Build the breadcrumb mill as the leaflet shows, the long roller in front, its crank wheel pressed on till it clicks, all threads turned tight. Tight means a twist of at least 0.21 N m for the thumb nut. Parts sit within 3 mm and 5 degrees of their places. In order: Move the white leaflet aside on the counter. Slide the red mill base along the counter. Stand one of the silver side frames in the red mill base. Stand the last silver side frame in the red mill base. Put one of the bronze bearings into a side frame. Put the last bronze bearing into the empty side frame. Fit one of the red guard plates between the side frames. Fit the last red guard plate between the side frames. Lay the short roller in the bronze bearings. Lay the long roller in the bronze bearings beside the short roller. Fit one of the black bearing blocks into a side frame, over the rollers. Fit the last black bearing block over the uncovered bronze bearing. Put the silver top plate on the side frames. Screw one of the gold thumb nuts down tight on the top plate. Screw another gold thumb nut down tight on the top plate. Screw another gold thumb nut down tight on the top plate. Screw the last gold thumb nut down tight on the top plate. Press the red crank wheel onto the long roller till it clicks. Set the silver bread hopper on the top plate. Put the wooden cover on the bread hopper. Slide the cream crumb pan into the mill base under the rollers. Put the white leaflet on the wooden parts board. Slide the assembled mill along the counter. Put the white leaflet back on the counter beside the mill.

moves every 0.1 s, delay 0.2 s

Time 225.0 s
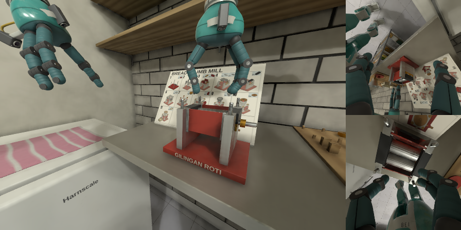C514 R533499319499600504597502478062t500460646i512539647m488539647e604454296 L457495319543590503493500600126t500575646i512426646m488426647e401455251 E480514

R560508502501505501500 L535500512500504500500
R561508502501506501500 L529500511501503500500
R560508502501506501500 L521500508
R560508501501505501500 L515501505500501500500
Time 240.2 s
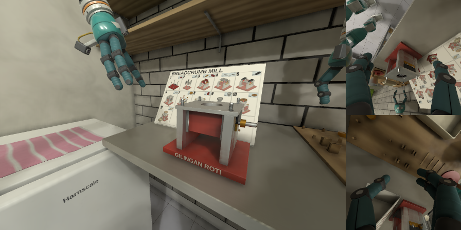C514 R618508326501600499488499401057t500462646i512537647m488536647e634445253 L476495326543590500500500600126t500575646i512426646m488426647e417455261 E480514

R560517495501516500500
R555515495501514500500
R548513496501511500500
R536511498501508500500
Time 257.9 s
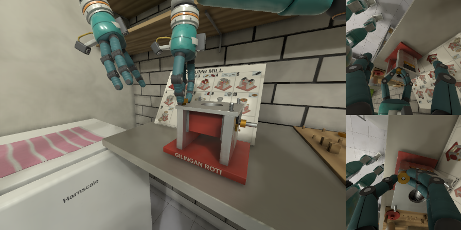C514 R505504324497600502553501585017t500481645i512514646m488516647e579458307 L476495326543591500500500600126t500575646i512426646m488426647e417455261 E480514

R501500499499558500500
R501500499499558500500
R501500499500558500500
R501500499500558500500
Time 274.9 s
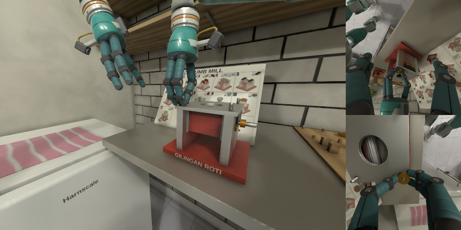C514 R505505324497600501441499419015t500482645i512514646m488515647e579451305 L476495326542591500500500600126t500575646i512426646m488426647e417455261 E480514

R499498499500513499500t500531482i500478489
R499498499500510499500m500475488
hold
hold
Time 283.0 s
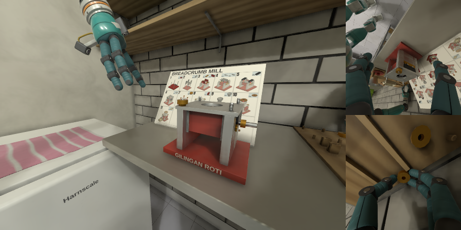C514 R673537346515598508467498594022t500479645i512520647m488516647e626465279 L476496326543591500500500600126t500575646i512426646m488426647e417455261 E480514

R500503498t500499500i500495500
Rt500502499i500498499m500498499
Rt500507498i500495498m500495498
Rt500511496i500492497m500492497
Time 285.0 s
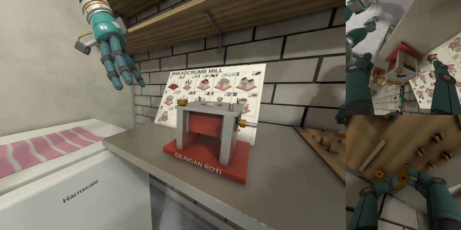C514 R632522335491598517411500455018t500481645i512518646m488514646e635447253 L476496326542591500500500600126t500575646i512426646m488426647e417455261 E480514

R468492492501450501500
R468492493501449501500
R468493493500449501500
R469493493500450501500
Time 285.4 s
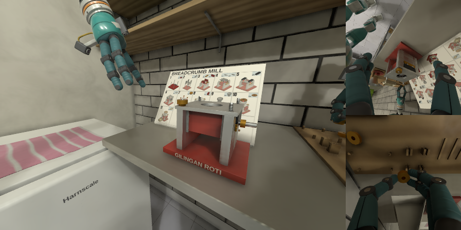C514 R617518331481598506474501403018t500481645i512518646m488514646e634447254 L476495326542591500500500600126t500575646i512426646m488426647e417455261 E480514

R469493493500450501500t500507497i500494498m500495498
R469492493500449500500t500508497i500493498m500494498
R469492493501450500500t500509497
R469493493500450501500m500493498
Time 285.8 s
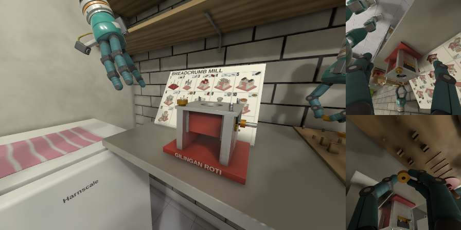C514 R605515328482598494538501408018t500481645i512518646m488514646e633448260 L476495326542591500500500600126t500575646i512426646m488426647e417455261 E480514

R469493493500450501500
R469493493500450501500e490500518 Le500499500
R468492493500450500500
R467491492500449500500
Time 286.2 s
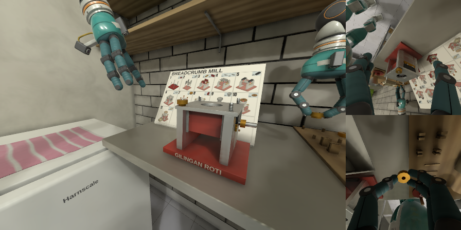C514 R590512324492598484594502465018t500481645i512518646m488514646e630450267 L476495326542591500500500600126t500575646i512426646m488426647e417454261 E480514

R467493492500450500500
R467493492500450501500
R467492491500450501500
R467492491500450501500e484496518
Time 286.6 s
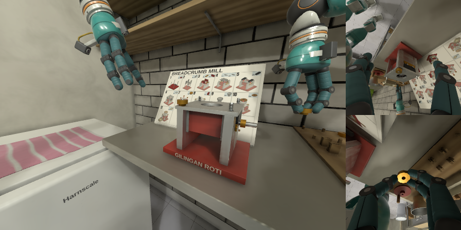C514 R578509321505599484595501530018t500481645i512518646m488514646e624450275 L476495326542591500500500600126t500575646i512426646m488426647e417454261 E480514

R466492491499450500500
R464492491500450500500
R464492490500451501500
R463491490500451501500
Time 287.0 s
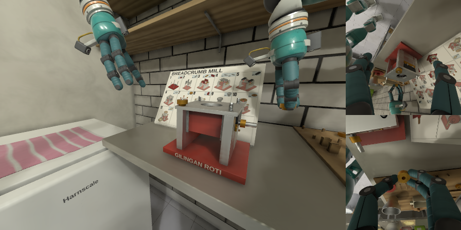C514 R563506317515599492549499587018t500481645i512518646m488514646e617449283 L476495326542591500500500600126t500575646i512426646m488426647e417454261 E480514

R462491489499451500500
R462492489499453500500e477495517
R463492490500456500500
R465492491500461500500
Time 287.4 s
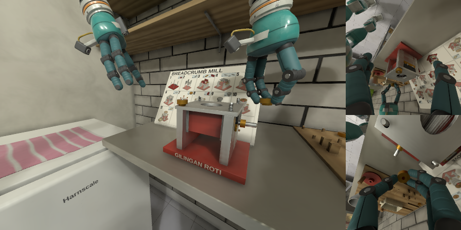C514 R547502313517598504479499598018t500481645i512518646m488514646e608448291 L476496326542591500500500600126t500575646i512426646m488426647e417454261 E480514

R469493491500467500500
R473494493500474500500
R477495494500479501500
R483500496499485501500
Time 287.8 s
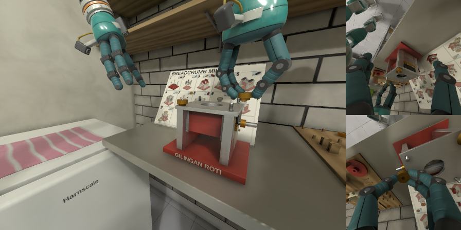C514 R533499309513598513434498575018t500481645i512518646m488514646e599447296 L476495326542591500500500600126t500575646i512426646m488426647e417454261 E480514

R489504497499491500500
R495504498500496500500
hold
R500500500
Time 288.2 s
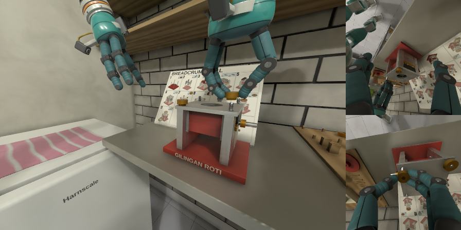C514 R527500308510598515423498564018t500481645i512518646m488514646e595448299 L476495326542591500500500600126t500575646i512426646m488426647e417454261 E480514

R500500500500500500500
hold
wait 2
R501500500499500502500
R502501499499499505500
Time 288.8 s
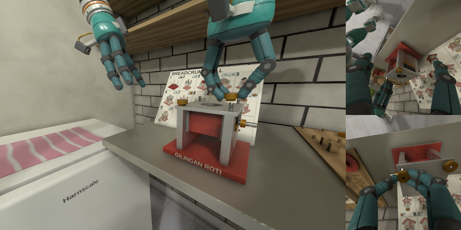C514 R527500308510598515423498564018t500481645i512518646m488514646e595448299 L476495326542591500500500600126t500575646i512426646m488426647e417454261 E480514

R503501499499499506500
R502501499
R501501500
R499503500
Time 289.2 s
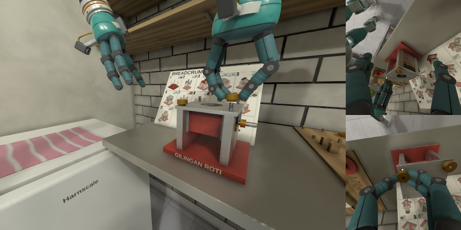C514 R528500307504599514423494563018t500481645i512518646m488514646e600448297 L476495326542591500500500600126t500575646i512426646m488426647e417454261 E480514

R499504500
R500505500
R500505500
R500504500
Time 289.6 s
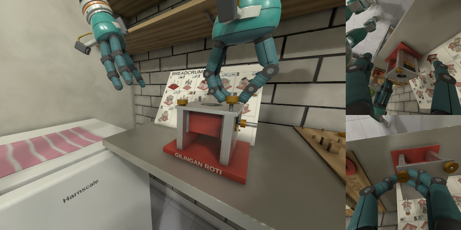C514 R528502307504599514423494563018t500481645i512518646m488514646e600449297 L476495326542591500500500600126t500575646i512426646m488426647e417454261 E480514

R500504500
R500505500
R500504500
hold
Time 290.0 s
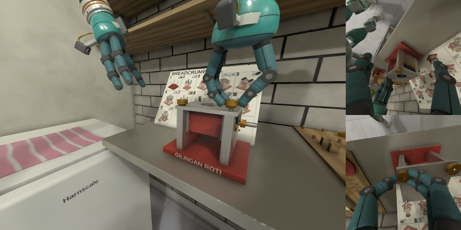C514 R528504307504599514423494563018t500481645i512518646m488514646e600450297 L476495326542591500500500600126t500575646i512426646m488426647e417454261 E480514

R500501500
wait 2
Rt500504499i500496499m500496499
Rt500499500i500499500m500499500
Rt500498500i500502500m500502500
Rt500497500i500503500m500503500
Rt500497500i500504500m500504500
Rt500495500i500506500m500509500
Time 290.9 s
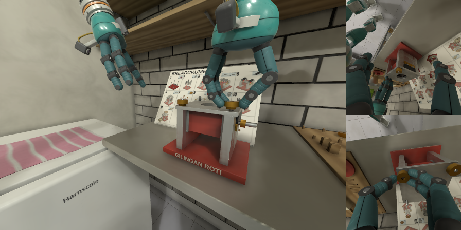C514 R528504307504599514423494563022t500478645i512519646m488516646e600450297 L476496326543591500500500600126t500575646i512426646m488426647e417454261 E480514

R500499500t500497500
Rt500498500
Rm500503500
Rt500499500
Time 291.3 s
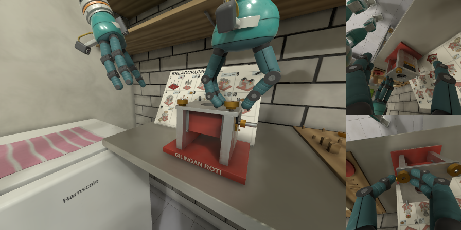C514 R528504307504599514423494563033t500475645i512525646m488524646e600450297 L476495326542591500500500600126t500575646i512426646m488426647e417454261 E480514

hold
R500501500
R500500500498500501500
R500499500496500502500
R500498501494500503500
R500498501493500504500
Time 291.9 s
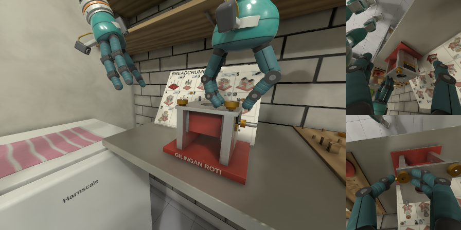C514 R528504307502599510423495563034t500474645i512525646m488525646e600450297 L476495326542591500500500600126t500575646i512426646m488426647e417454261 E480514

R500499501494500503500e505499497
R500501500495500502500
R499501500496500502500
hold
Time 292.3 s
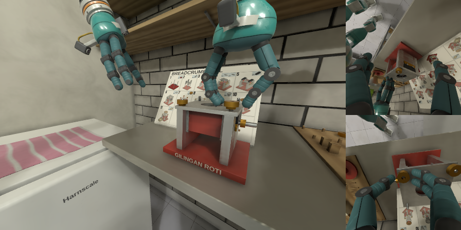C514 R528503307498600503423497563034t500474645i512525646m488525646e602451296 L476495326542591500500500600126t500575646i512426646m488426647e417454261 E480514

hold
R500500499500501500500t500503500i500496500m500497500
R499499499500503500500t500504500i500495500m500496500
R499499499500504500500m500496500
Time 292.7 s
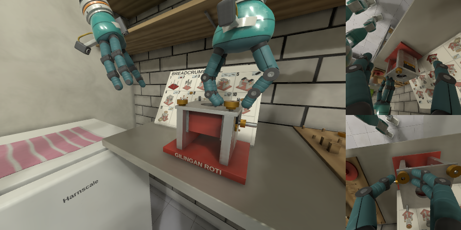C514 R528504307497600501424497564032t500475645i512524646m488524646e603451296 L476495326542591500500500600126t500575646i512426646m488426647e417454261 E480514

R500500500500504500500t500504500i500495500m500496500
R500501500500503500500t500504500i500495500m500496500
R500501500500503500500i500495500m500496500
R500500500500503500500t500499500i500495500m500496500
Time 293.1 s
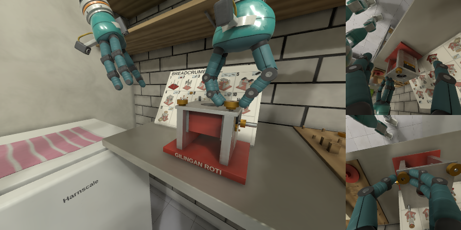C514 R528504307497600501427497568023t500479645i512518646m488519646e602451296 L476495326542591500500500600126t500575646i512426646m488426647e417454261 E480514

R500500500500505500500i500495500m500496500
R500500500500510500500t500499500i500499500m500501500
R500500500500518499500t500506499i500498499m500498499
R501500500500535499500t500512497i500495498m500494498
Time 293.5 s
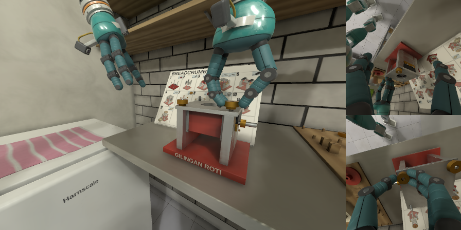C514 R527504307497600501433498574022t500477645i512515647m488517647e603451296 L476495326543591500500500600126t500575646i512426646m488426647e417454261 E480514

R501500500500550500500t500510497e500494498
R501500501500557500500t500509497i500494498m500493498
R501500501500558500500t500509497i500493497m500491497
R501500500500559500500t500511496i500492497e501494497
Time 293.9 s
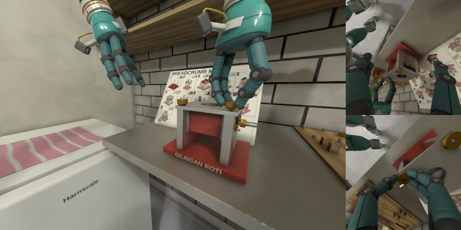C514 R527503307498600501503499600019t500481645i512515647m488518646e602449295 L476495326543591500500500600126t500575646i512426646m488426647e417454261 E480514

R501500500500559500500i500491497m500490497
R501500499499559500500t500512496i500491497m500489497
R501500499499559500500e500494498
R501500499500559500500
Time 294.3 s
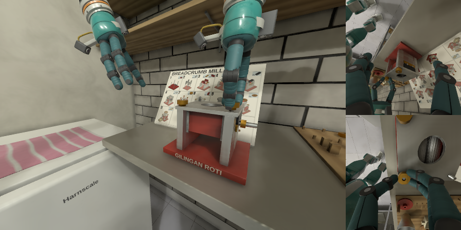C514 R527504307497600501570501571018t500481645i512515646m488517646e602447295 L476496326543591500500500600126t500575646i512426646m488426647e417454260 E480514

R501500498500559500500
R501500498499559500500
R501500497499559500500e499493497
R500500497499558500500
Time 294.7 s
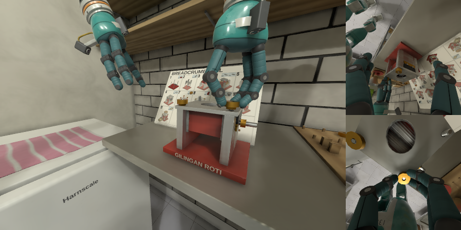C514 R528504308497600501598503481018t500481645i512515646m488517647e602445294 L476495326542591500500500600126t500575646i512426646m488426647e417454260 E480514

R499500497500558500500
R499501497499559500500
R499500497499559500500e498493498
R498500498499559500500
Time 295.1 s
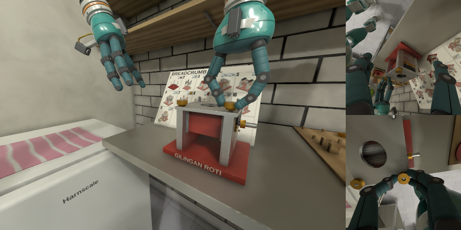C514 R528504308497600501558502419018t500480645i512514646m488517647e602443293 L476496326542591500500500600126t500575646i512426646m488426647e417455260 E480514

R498500498500559500500
R498500498500559500500
R498500499500558500500e498493498
R498500499500559500500
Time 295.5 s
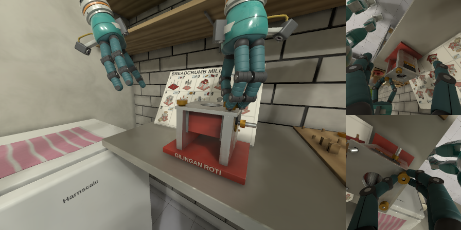C514 R528504307498600501476500403018t500480645i512514646m488517647e602441292 L476496326542591500500500600126t500575646i512426646m488426647e417454260 E480514

R498500500500559500500
R498500500500559500500
R498500500500555500500e498493498
R498500501500534501500
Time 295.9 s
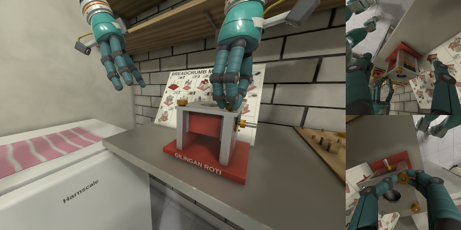C514 R528504307498600501410499456018t500480645i512514646m488517647e601439292 L476496326542591500500500600126t500575646i512426646m488426647e417454261 E480514

R499500501500513501500
hold
hold
R499500501500497500500t500510496i500494498m500493497
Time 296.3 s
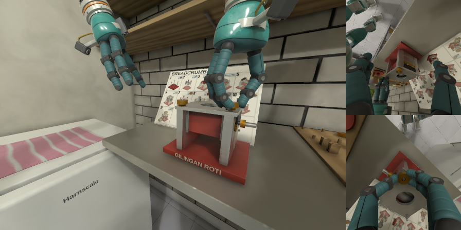C514 R528504307497600501401497486018t500480645i512514646m488517647e601437291 L476496326542591500500500600126t500575646i512426646m488426647e417454261 E480514

R499499501500494500500t500503499i500498499m500498499
R499498501500489500500t500499500i500501500m500501500
R499498501500481500500t500498500i500502500m500502500
R499498501500465500500t500497500i500503500m500503500
